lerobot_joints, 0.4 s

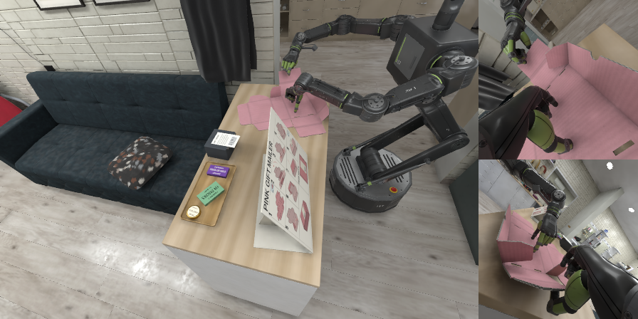R joints 80 51 -81 76 138 -44 -72, 598 -177 77, 29 39 -87, 28 84 47, 28, tips 16 17 107, 16 76 108, 6 44 74, -10 40 66, -21 39 60. L joints 76 17 -69 61 93 -67 -53, 592 15 16, 15 0 -99, -4 100 -1, 49, tips 14 -1 124, 13 -86 125, 6 -44 73, -9 -41 65, -21 -40 59. Torso joints 364. Base. Camera 768 1011 761, 12 -65 -75, -99 -2 -13
{"right_j1.pos": 79.8, "right_j2.pos": 50.6, "right_j3.pos": -81.5, "right_j4.pos": 76.1, "right_j5.pos": 138.1, "right_j6.pos": -44.3, "right_j7.pos": -71.7, "right_grip.pos": 29, "right_thumb_x.pos": 15.8, "right_thumb_y.pos": 17.0, "right_thumb_z.pos": 106.8, "right_index_x.pos": 16.1, "right_index_y.pos": 76.2, "right_index_z.pos": 107.9, "right_middle_x.pos": 6.5, "right_middle_y.pos": 43.6, "right_middle_z.pos": 74.5, "right_ring_x.pos": -9.9, "right_ring_y.pos": 40.1, "right_ring_z.pos": 65.8, "right_little_x.pos": -21.0, "right_little_y.pos": 39.1, "right_little_z.pos": 59.9, "left_j1.pos": 76.3, "left_j2.pos": 17.1, "left_j3.pos": -68.9, "left_j4.pos": 61.4, "left_j5.pos": 93.5, "left_j6.pos": -67.5, "left_j7.pos": -52.8, "left_grip.pos": 51, "left_thumb_x.pos": 13.5, "left_thumb_y.pos": -0.7, "left_thumb_z.pos": 123.9, "left_index_x.pos": 13.0, "left_index_y.pos": -86.2, "left_index_z.pos": 124.9, "left_middle_x.pos": 6.2, "left_middle_y.pos": -43.7, "left_middle_z.pos": 73.0, "left_ring_x.pos": -9.5, "left_ring_y.pos": -40.7, "left_ring_z.pos": 65.0, "left_little_x.pos": -20.9, "left_little_y.pos": -39.6, "left_little_z.pos": 59.0, "t1.pos": 364.4, "forward.pos": 0.0, "left.pos": 0.0, "turn_left.pos": 0.0}

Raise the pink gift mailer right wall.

{"right_j1.pos": 77.5, "right_j2.pos": 45.8, "right_j3.pos": -74.9, "right_j4.pos": 76.4, "right_j5.pos": 142.6, "right_j6.pos": -46.8, "right_j7.pos": -75.2, "right_grip.pos": 28, "right_thumb_x.pos": 16.8, "right_thumb_y.pos": 18.0, "right_thumb_z.pos": 105.8, "right_index_x.pos": 15.9, "right_index_y.pos": 75.8, "right_index_z.pos": 107.3, "right_middle_x.pos": 6.5, "right_middle_y.pos": 43.6, "right_middle_z.pos": 74.5, "right_ring_x.pos": -9.9, "right_ring_y.pos": 40.1, "right_ring_z.pos": 65.8, "right_little_x.pos": -21.5, "right_little_y.pos": 39.2, "right_little_z.pos": 60.1, "left_j1.pos": 75.3, "left_j2.pos": 16.3, "left_j3.pos": -70.1, "left_j4.pos": 59.9, "left_j5.pos": 92.8, "left_j6.pos": -67.6, "left_j7.pos": -53.5, "left_grip.pos": 50, "left_thumb_x.pos": 15.0, "left_thumb_y.pos": -3.5, "left_thumb_z.pos": 124.4, "left_index_x.pos": 15.3, "left_index_y.pos": -89.7, "left_index_z.pos": 125.5, "left_middle_x.pos": 6.2, "left_middle_y.pos": -43.7, "left_middle_z.pos": 72.5, "left_ring_x.pos": -9.5, "left_ring_y.pos": -40.7, "left_ring_z.pos": 65.0, "left_little_x.pos": -20.7, "left_little_y.pos": -39.6, "left_little_z.pos": 59.2, "t1.pos": 363.9, "forward.pos": 0.0, "left.pos": 0.1, "turn_left.pos": 0.0}
